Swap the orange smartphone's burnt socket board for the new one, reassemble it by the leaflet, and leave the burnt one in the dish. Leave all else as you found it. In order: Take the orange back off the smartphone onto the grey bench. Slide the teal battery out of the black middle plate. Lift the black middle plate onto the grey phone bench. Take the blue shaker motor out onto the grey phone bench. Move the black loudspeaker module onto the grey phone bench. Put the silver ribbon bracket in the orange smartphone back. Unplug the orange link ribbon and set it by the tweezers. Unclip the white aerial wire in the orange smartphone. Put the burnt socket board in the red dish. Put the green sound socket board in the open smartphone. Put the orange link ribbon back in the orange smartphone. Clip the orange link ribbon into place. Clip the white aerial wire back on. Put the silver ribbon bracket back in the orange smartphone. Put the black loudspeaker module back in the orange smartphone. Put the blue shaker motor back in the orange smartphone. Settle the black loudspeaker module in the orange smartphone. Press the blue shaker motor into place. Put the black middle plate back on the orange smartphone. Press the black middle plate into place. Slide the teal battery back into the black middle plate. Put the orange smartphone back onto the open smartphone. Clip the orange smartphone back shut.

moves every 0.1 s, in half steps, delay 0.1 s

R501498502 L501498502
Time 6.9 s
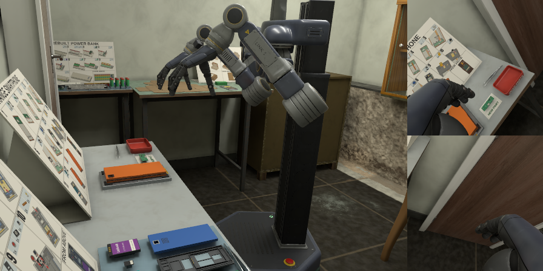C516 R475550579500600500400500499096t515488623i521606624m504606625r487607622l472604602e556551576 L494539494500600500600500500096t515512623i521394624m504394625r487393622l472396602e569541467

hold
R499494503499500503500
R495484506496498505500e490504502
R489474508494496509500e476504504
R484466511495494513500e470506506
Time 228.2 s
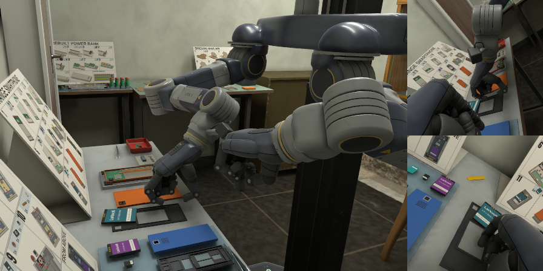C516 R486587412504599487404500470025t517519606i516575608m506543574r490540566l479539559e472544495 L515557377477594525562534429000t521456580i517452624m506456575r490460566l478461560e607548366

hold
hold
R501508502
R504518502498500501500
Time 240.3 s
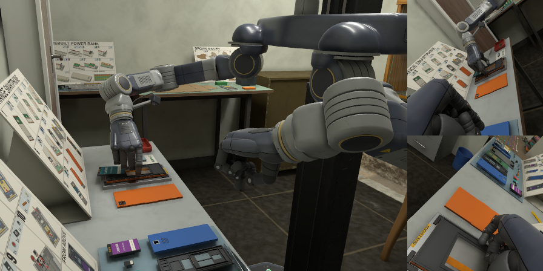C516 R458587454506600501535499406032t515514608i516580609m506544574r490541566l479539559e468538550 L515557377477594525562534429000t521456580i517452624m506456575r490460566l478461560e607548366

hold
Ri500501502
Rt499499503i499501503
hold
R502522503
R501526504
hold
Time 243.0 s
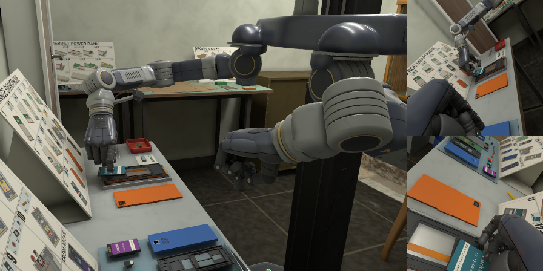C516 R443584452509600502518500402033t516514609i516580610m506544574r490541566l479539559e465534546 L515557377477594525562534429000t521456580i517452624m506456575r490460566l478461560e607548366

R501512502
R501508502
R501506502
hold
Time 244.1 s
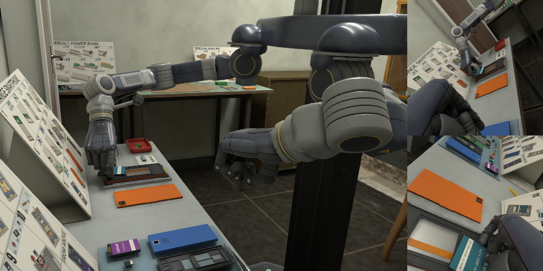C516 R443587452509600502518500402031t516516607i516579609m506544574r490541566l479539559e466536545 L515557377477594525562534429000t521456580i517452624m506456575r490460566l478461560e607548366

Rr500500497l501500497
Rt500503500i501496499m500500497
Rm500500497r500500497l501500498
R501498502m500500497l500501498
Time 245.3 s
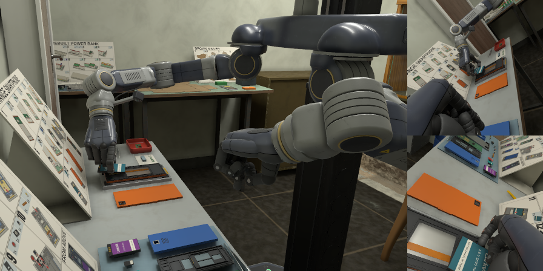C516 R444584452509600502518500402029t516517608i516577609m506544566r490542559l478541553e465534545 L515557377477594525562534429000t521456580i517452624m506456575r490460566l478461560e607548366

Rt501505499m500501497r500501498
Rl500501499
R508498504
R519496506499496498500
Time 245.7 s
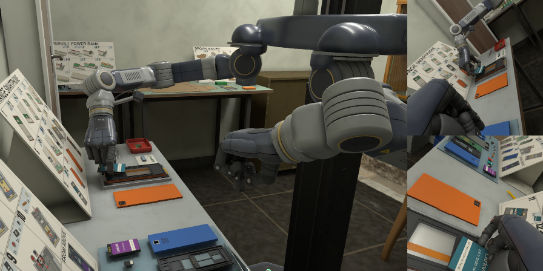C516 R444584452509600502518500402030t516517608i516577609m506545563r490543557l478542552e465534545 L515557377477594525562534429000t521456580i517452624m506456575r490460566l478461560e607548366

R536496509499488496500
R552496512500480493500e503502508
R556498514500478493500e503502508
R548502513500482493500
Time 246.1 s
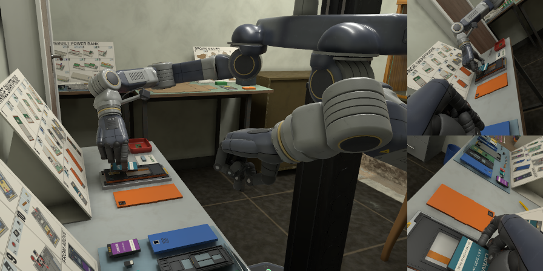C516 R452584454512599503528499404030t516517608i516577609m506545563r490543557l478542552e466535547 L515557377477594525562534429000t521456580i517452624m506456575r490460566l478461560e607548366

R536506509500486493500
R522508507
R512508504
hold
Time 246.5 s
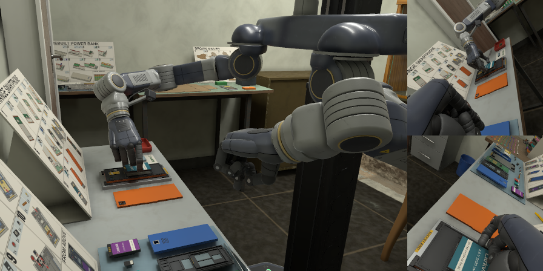C516 R459585455515599503536498407030t516517608i516577609m506545563r490543557l478542552e467537548 L515557377477594525562534429000t521456580i517452624m506456575r490460566l478461560e607548366

hold
hold
R499500503502498496500
R502502503504498495500
R501502502504498495500
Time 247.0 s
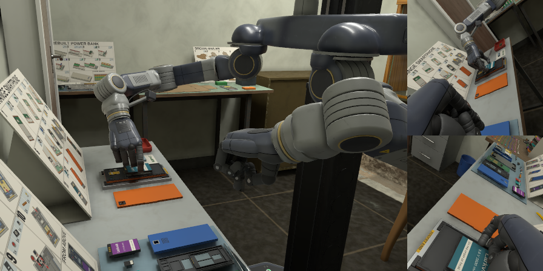C516 R459586456517599504537498407030t516517608i516577609m506545563r490543557l478542552e467538548 L515557377477594525562534429000t521456580i517452624m506456575r490460566l478461560e607548366

R501504502
hold
R501502502
hold
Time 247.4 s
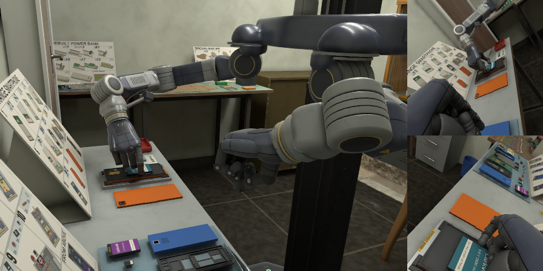C516 R460587456519598506537499407030t516517608i516577609m506545563r490543557l478542552e467538546 L515557377477594525562534429000t521456580i517452624m506456575r490460566l478461560e607548366

R499500503
R498500501
R498500501498500501500
R501500502498500504500
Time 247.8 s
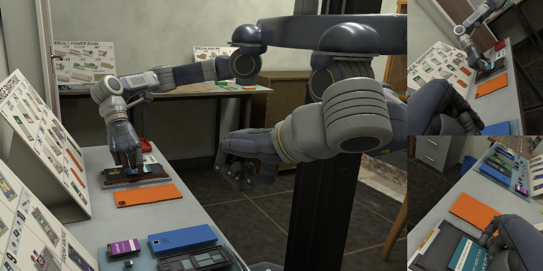C516 R459587456519598506537499407030t516517608i516577609m506545563r490543557l478542552e467538546 L515557377477594525562534429000t521456580i517452624m506456575r490460566l478461560e607548366

R501500502497500507500
R501498502497500507500
Rt499505499r500500499l501500499
R501500502
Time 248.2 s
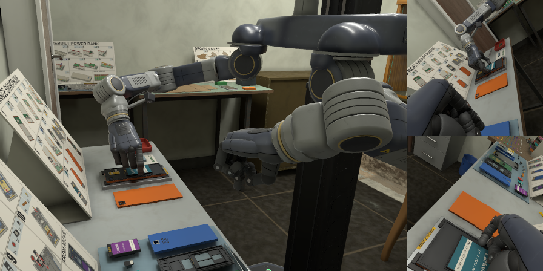C516 R459587456515599505537499407030t517517608i516577609m506545563r490543557l478542552e467538548 L515557377477594525562534429000t521456580i517452624m506456575r490460566l478461560e607548366

hold
Rt499504499i501496499
Rt499501500i500499500
Rt500499501i500501501
R501498502t499498503i499502503
R501496502
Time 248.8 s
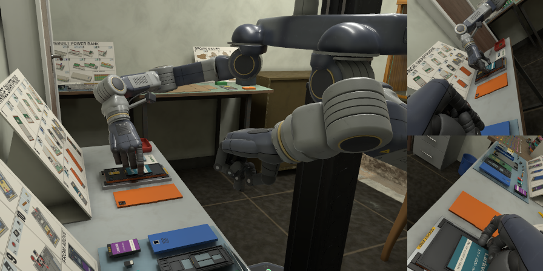C516 R459587456515599504537499407030t517517608i516578609m506545563r490543556l478542551e467538548 L515557377477594525562534429000t521456580i517452624m506456575r490460566l478461560e607548366

R501492502t500498502
R501490502
R501486502t500499500m500499502r500499502l500499501e497488499
R502484503t499499500i500501500m500499506r500497503l500499503e496486498
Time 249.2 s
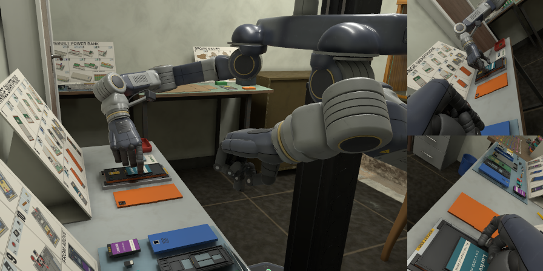C516 R459585455515599505537499407033t516515610i515579612m506545563r490543556l478542551e467538548 L515557377477594525562534429000t521456580i517452624m506456575r490460566l478461560e607548366

R502490503t499498500m500498507r500498506l501497504
R501496502m500499507r500499504l501498506
Ri500501500m500500506r500500503l500499503
Rr500500502l500500502
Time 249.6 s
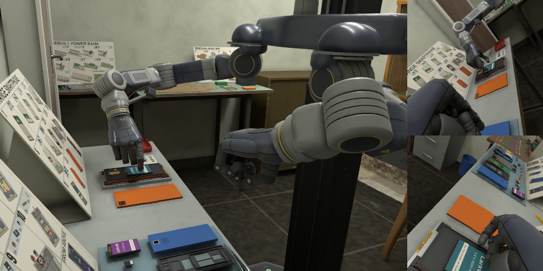C516 R459584456515599505537499407034t516513610i515580612m506543571r490540561l479539556e467536548 L515557377477594525562534429000t521456580i517452624m506456575r490460566l478461560e607548366

R503498501t500497504i500505506r500500502l500500502
R505488497t500493511i500510514m500500501r500500502
R509478489t498491513r500500502
R522480472t499493510r500500502l500500502
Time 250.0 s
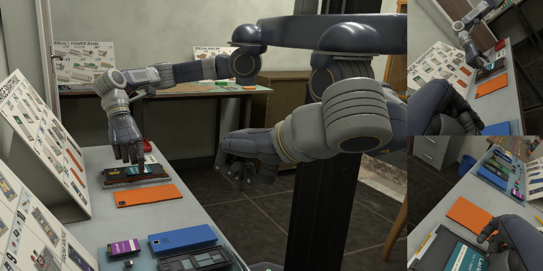C516 R460582455515599504537499407043t516508618i515589622m506544574r490540564l478539558e466535548 L515557377477594525562534429000t521456580i517452624m506456575r490460566l478461560e607548366

R532488456499502503500t500497504r500500502
R543494439499502506500t502499501e486486456
R549498430499502506500e486484449
R543502436499502506500t500499500l501500500e490494451
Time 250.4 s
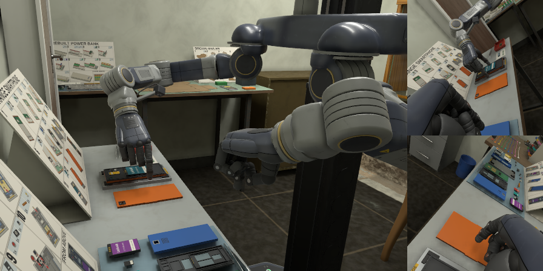C516 R467580443512599504537499407049t516503625i515591626m506544574r490540566l478539560e464533541 L515557377477594525562534429000t521456580i517452624m506456575r490460566l478461560e607548366

R535508452499502506500e493496459
R521514471
R511516488
R506512498
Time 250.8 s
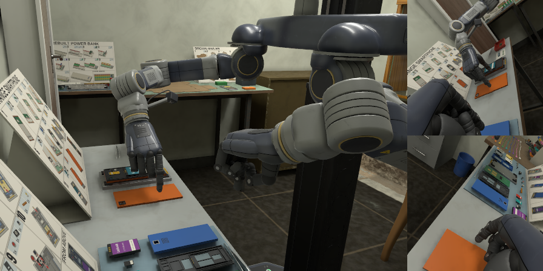C516 R473582433510599504536500407050t515503625i515591626m506544574r490540566l479539560e463532532 L515557377477594525562534429000t521456580i517452624m506456575r490460566l478461560e607548366

hold
hold
hold
R495490506
R485480513
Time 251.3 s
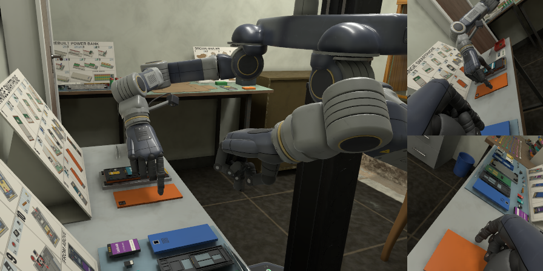C516 R474583433510599504536500407050t515503625i515591626m506544574r490540566l479539560e463533532 L515557377477594525562534429000t521456580i517452624m506456575r490460566l478461560e607548366

R473482524
R461488535
R444494546e504500531
R434498556e506500533
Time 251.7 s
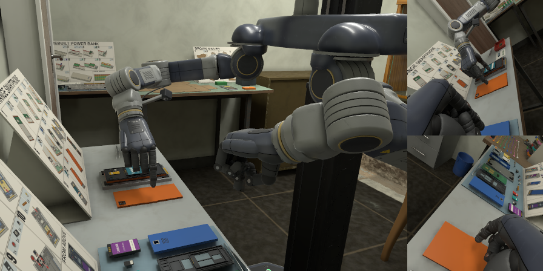C516 R468580438510599504536500407050t515503625i515591626m506544574r490540566l479539560e463532535 L515557377477594525562534429000t521456580i517452624m506456575r490460566l478461560e607548366

R431498558e506502530
R432498557e507500527
R445500548
R461500535
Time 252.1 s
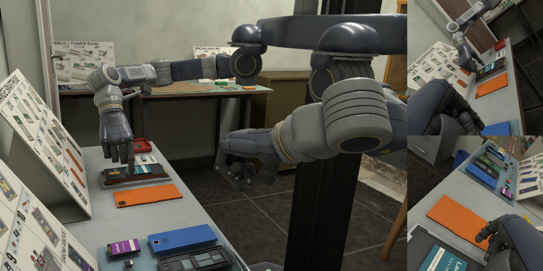C516 R452580450510599503536500407050t515503625i515591626m506544574r490540566l479539560e464532542 L515557377477594525562534429000t521456580i517452624m506456575r490460566l478461560e607548366

R481498518
hold
R501498502
hold
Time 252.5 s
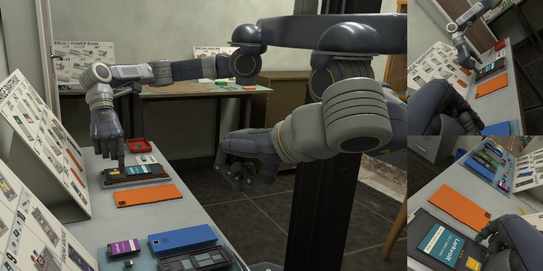C516 R447580454510599504536500407050t515503625i515591626m506544574r490540566l479539560e465533544 L515557377477594525562534429000t521456580i517452624m506456575r490460566l478461560e607548366

R503500501
R513500494
R523500484
R533498474
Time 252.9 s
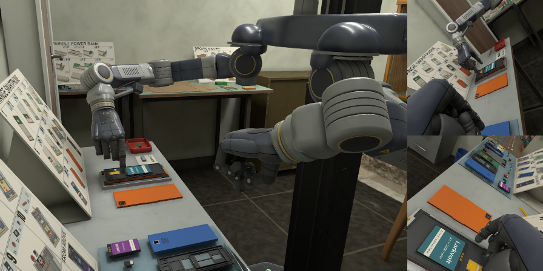C516 R449580453510599504536500407050t515503625i515591626m506544574r490540566l479539560e465533543 L515557377477594525562534429000t521456580i517452624m506456575r490460566l478461560e607548366

R543498468e496496488
R555500460e496496483
R562500452e495496475
R568500448e494500467
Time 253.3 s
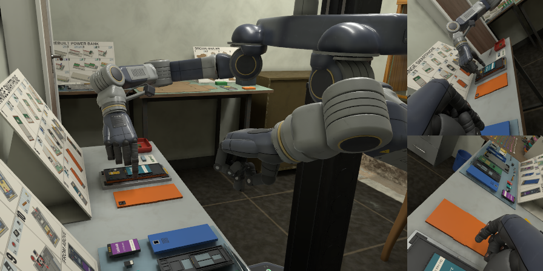C516 R459580444510599504536500407050t515503625i515591626m506544574r490540566l479539560e464532540 L515557377477594525562534429000t521456580i517452624m506456575r490460566l478461560e607548366

R568498448e494498463
R558504457e496498469
R543510470e498504477
R525516483e500506486
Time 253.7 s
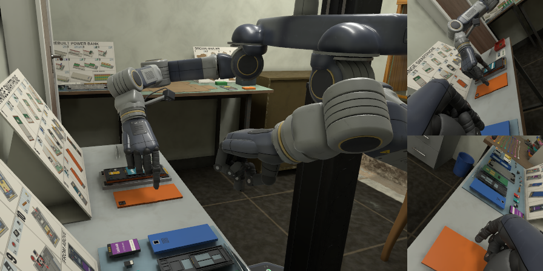C516 R472581434510599504536501407050t515503625i515591626m506544574r490540566l479539560e463531533 L515557377477594525562534429000t521456580i517452624m506456575r490460566l478461560e607548366

R513518494
R504512499
hold
hold
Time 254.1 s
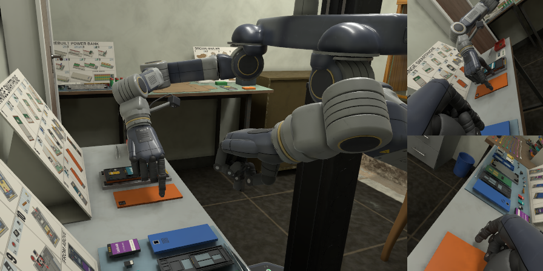C516 R475584432510599504536500407050t515503625i515591626m506544574r490540566l479539560e463533530 L515557377477594525562534429000t521456580i517452624m506456575r490460566l478461560e607548366

hold
R499508503
R499518503497498499500
R501520502
R502516503500500500500
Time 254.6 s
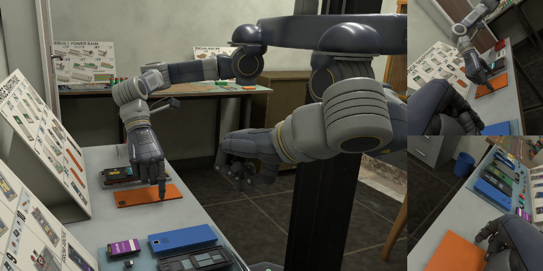C516 R474586432510599503536499407050t515503625i515591626m506544574r490540566l479539560e463534531 L515557377477594525562534429000t521456580i517452624m506456575r490460566l478461560e607548366

R501512502
R501508502
hold
hold
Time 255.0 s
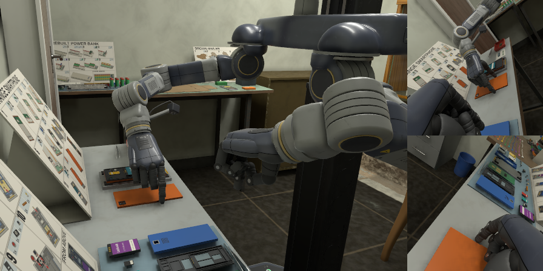C516 R475588432510599503536500407051t515502624i515591626m506544574r490540566l479539560e463536530 L515557377477594525562534429000t521456580i517452624m506456575r490460566l478461560e607548366

Rt500504500i500498500
Rt500509500i500492500m500500498r500500498l500501498
Rt500515500i500486500m500500497r500500497l500500497
Rt500517500i501485500m500500497l501500497
Rt500511500i501492500m500500497r500500497l501500497
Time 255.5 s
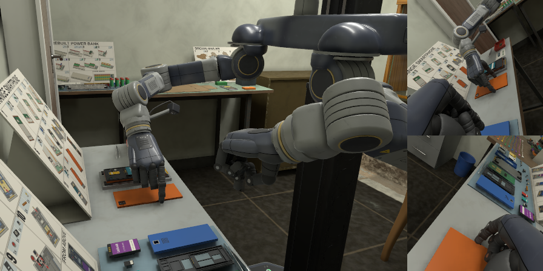C516 R474588432510599504536500407047t515504624i515588626m506544572r490540564l479539558e463536530 L515557377477594525562534429000t521456580i517452624m506456575r490460566l478461560e607548366

Rt500507500i501496500m500500497r500500497
Rm500500497
Ri500495500r500501498l500501499
hold
R501504504
R501498504
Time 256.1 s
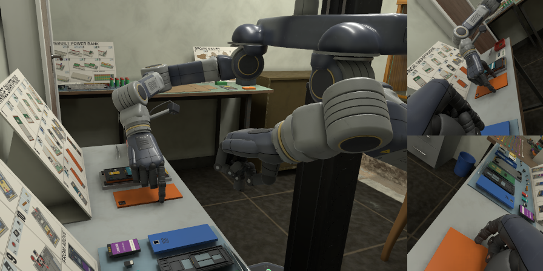C516 R474588432510599504536500407046t515505624i515588625m506544568r490541560l479540555e463536530 L515557377477594525562534429000t521456580i517452624m506456575r490460566l478461560e607548366

R501492502
R501486502
R502478503r500500501
R502474503t500503500i500497500r499500500e497482502
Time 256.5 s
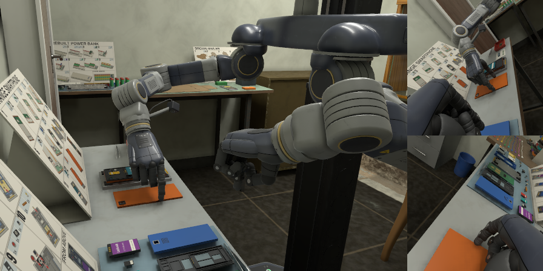C516 R474587432510599504536500407039t515510624i515583626m506544568r490541560l479540555e463535530 L515557377477594525562534429000t521456580i517452624m506456575r490460566l478461560e607548366

R501482502t500503500i500497500m500500499l500500499
Rt500495496i500503492m500500506r500499506l500499505
R499498503t500496493
Rt500496493i500504492m500500506
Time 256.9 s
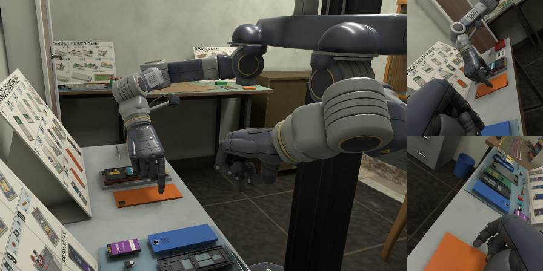C516 R474583432510599503536500407034t515513624i515580624m506544568r490541561l479540555e463533531 L515557377477594525562534429000t521456580i517452624m506456575r490460566l478461560e607548366

Rt500500493i500499492
Rt500504491i500496493
R503500501t500505491i500496492
Rt500506493i500496495
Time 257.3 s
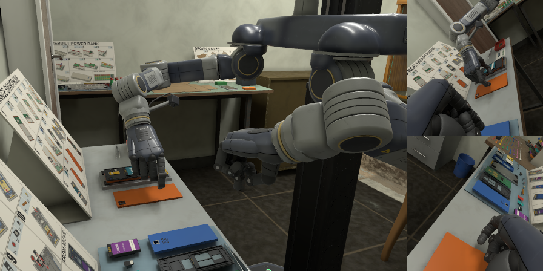C516 R474583432510599503536500407037t516510614i516581613m506543574r490540566l479539560e463533531 L515557377477594525562534429000t521456580i517452624m506456575r490460566l478461560e607548366

Rt501505496i501496497
Rt501505498i501495499
Rt501504499i501495500
Rt500505499i500495500
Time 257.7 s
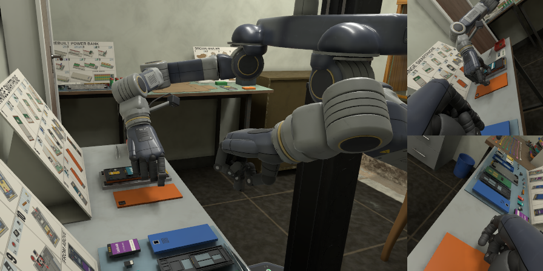C516 R475583432510599503536500407029t516517607i516577608m506543574r490540566l479539560e463533531 L515557377477594525562534429000t521456580i517452624m506456575r490460566l478461560e607548366

Ri500495500
Rt500503500i500495500
Ri501495500
Rt501501500i501495500
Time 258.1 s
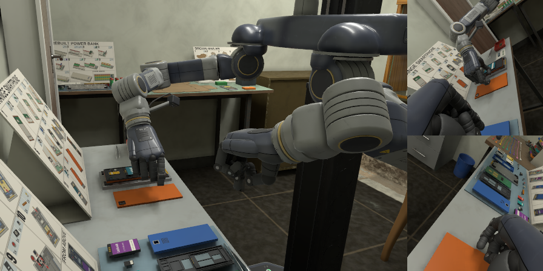C516 R475583432510599503536500407020t516522606i517570608m506543574r490540566l479539560e463533531 L515557377477594525562534429000t521456580i517452624m506456575r490460566l478461560e607548366

Rt501503500i501495500
Rt501504500i501495500
Rt500504500i500495500
Rt500504500i500495500
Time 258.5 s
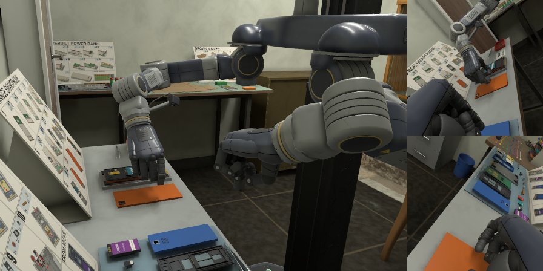C516 R475583432510599503536500407014t517525607i518564608m506543574r490540566l479539560e463533531 L515557377477594525562534429000t521456580i517452624m506456575r490460566l478461560e607548366

Rt500504500i500495500
Rt500504500i500495500
Rt500504500i500495500
Rt500504500i500495500
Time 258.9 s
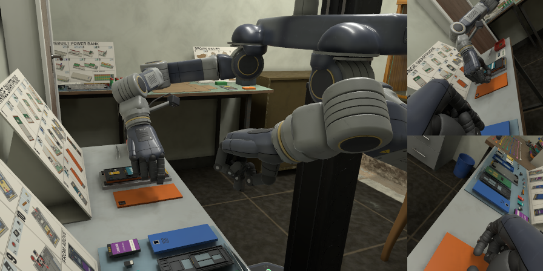C516 R475583432510599503536500407007t517529607i518559608m506543574r490540566l479539560e463533531 L515557377477594525562534429000t521456580i517452624m506456575r490460566l478461560e607548366

Rt501504500i501495500
Rt501504500i501495500
Rt500504499
Rt500497499i499509499
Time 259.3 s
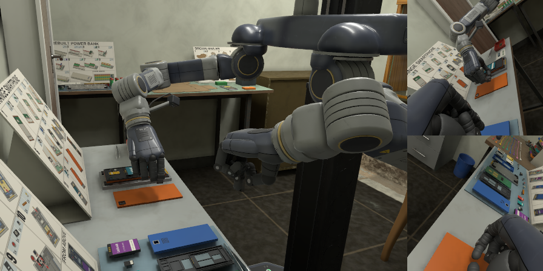C516 R475583432510599503536500407000t518534607i519554608m506543574r490540566l479539560e463533531 L515557377477594525562534429000t521456580i517452624m506456575r490460566l478461560e607548366

R501498504t499488500i497519499
Rt498480502i496525500
R501500504t497481509i497527512
R501504502t498481516i498522518
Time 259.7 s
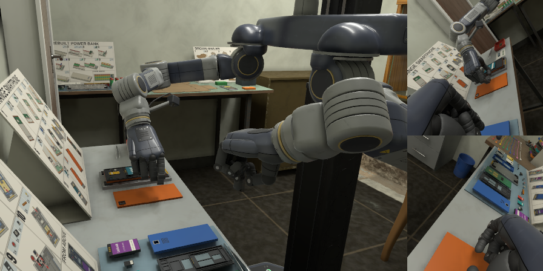C516 R474583432510599503536500407016t517525607i517568608m506544574r490540566l479539560e463533531 L515557377477594525562534429000t521456580i517452624m506456575r490460566l478461560e607548366

R501506502t501484515
R501504502i500506506
Rt500495503
Rt499498501
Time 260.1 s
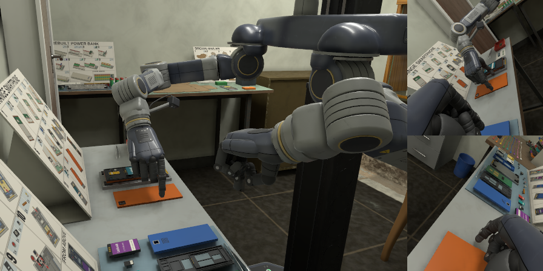C516 R474584432510599503536500407047t516505623i515591625m506544574r490540566l479539560e463533531 L515557377477594525562534429000t521456580i517452624m506456575r490460566l478461560e607548366

hold
Rt499499500
R501502502
R501510502
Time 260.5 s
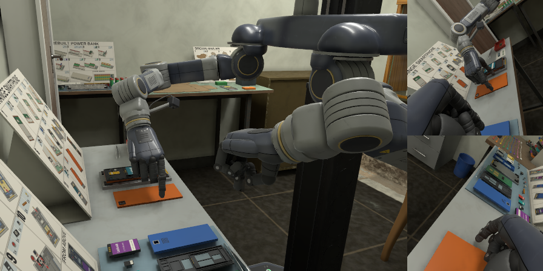C516 R474584432510599503536500407050t515502625i515592626m506544574r490540566l479539560e463534531 L515557377477594525562534429000t521456580i517452624m506456575r490460566l478461560e607548366

R502516503
R502516503
R501514502
R501510502
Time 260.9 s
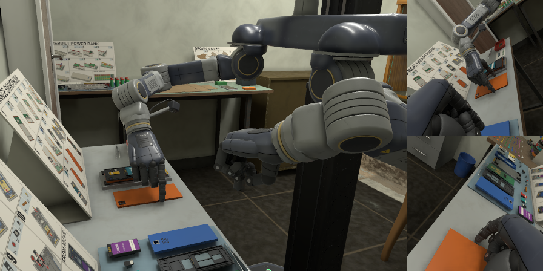C516 R475587432510599503536500407051t515502625i515592626m506544574r490540566l479539560e463535531 L515557377477594525562534429000t521456580i517452624m506456575r490460566l478461560e607548366

R501508502
hold
hold
hold
